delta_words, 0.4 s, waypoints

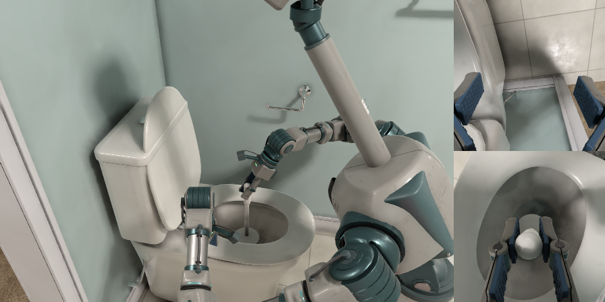R 35 849 984, -54 84 -10, -18 0 98, 22. L -87 862 717, 0 100 0, -41 0 -91, 96. Base. Camera 1411, -2 57 82, 100 3 0

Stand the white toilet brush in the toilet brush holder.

R left 3 up 146 away 1 cw 4 tipleft 2 close 21 L right 0 B500500500
